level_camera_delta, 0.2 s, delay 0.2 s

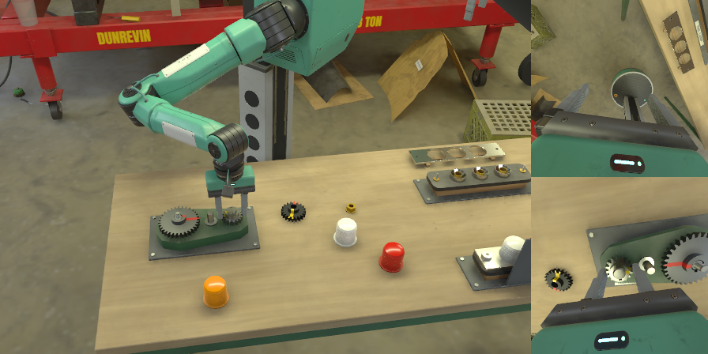R -85 899 934, 0 100 -1, -98 0 -20, 49. L 625 629 1516, 0 100 0, -60 0 -80, 110. Base. Camera 966, 0 65 76, 100 0 0

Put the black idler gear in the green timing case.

R515451506500523500500 L500500500500500500500 B500500500
